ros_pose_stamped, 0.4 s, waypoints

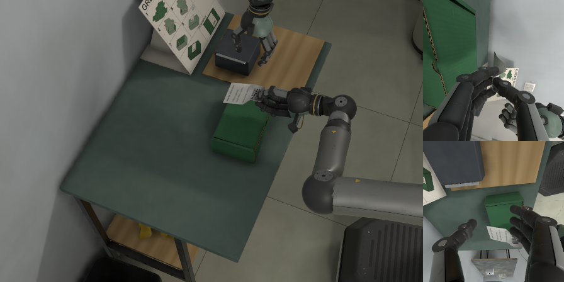R 678 -251 1000, 8 20 -98, -98 21 -4, 60, tips 0 -40 145, 23 38 147, 0 38 146, -23 38 146. L 620 -126 958, 96 -13 -23, 23 -4 97, 0, tips 0 7 144, 23 1 145, 0 -6 147, -23 0 145. Base. Camera 474 838 2371, 16 -48 -86, -97 -23 -5
right_pose: {position: {x: 0.6776, y: -0.2510, z: 1.0004}, orientation: {x: -0.624, y: 0.773, z: 0.054, w: 0.097}}
right_gripper: {position: 0.0600}
right_thumb: {thumb_x: 0.0000, thumb_y: -0.0400, thumb_z: 0.1449}
right_index: {index_x: 0.0230, index_y: 0.0376, index_z: 0.1469}
right_middle: {middle_x: 0.0000, middle_y: 0.0377, middle_z: 0.1463}
right_ring: {ring_x: -0.0230, ring_y: 0.0376, ring_z: 0.1463}
left_pose: {position: {x: 0.6198, y: -0.1264, z: 0.9582}, orientation: {x: 0.591, y: 0.515, z: 0.411, w: 0.465}}
left_gripper: {position: 0.0000}
left_thumb: {thumb_x: 0.0000, thumb_y: 0.0071, thumb_z: 0.1443}
left_index: {index_x: 0.0230, index_y: 0.0006, index_z: 0.1447}
left_middle: {middle_x: 0.0000, middle_y: -0.0065, middle_z: 0.1470}
left_ring: {ring_x: -0.0230, ring_y: -0.0001, ring_z: 0.1447}
base: {forward: 0.0000, left: 0.0000, turn_left: 0.000}

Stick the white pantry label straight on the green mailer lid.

right_pose: {position: {x: 0.7309, y: -0.1780, z: 0.9770}, orientation: {x: -0.646, y: 0.751, z: -0.087, w: 0.100}}
right_gripper: {position: 0.0604}
right_thumb: {thumb_x: 0.0000, thumb_y: -0.0403, thumb_z: 0.1449}
right_index: {index_x: 0.0230, index_y: 0.0379, index_z: 0.1469}
right_middle: {middle_x: 0.0000, middle_y: 0.0380, middle_z: 0.1464}
right_ring: {ring_x: -0.0230, ring_y: 0.0379, ring_z: 0.1463}
left_pose: {position: {x: 0.6240, y: -0.1181, z: 0.9268}, orientation: {x: 0.621, y: 0.532, z: 0.375, w: 0.437}}
left_thumb: {thumb_x: 0.0000, thumb_y: 0.0031, thumb_z: 0.1429}
left_index: {index_x: 0.0230, index_y: 0.0010, index_z: 0.1445}
left_middle: {middle_x: 0.0000, middle_y: 0.0027, middle_z: 0.1424}
left_ring: {ring_x: -0.0230, ring_y: 0.0000, ring_z: 0.1443}
base: {forward: -0.0001, left: -0.0001, turn_left: 0.000}
